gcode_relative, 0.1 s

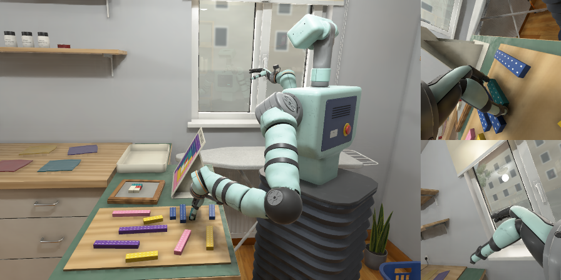R 514 -227 499, 74 64 -19, 66 -65 38, 81, tips 13 -10 103, 18 89 104, 3 90 105. L 225 388 23, 22 23 -95, -72 70 0, 43, tips 13 -2 105, 13 -80 107, 5 -36 62. Base. Camera -496 944 551, 72 -64 -27, -66 -75 2

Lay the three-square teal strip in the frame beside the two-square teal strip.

T2 G91 G1 X0.0 Y0.0 Z0.0 A0.0 B0.0 C0.0 S26.2
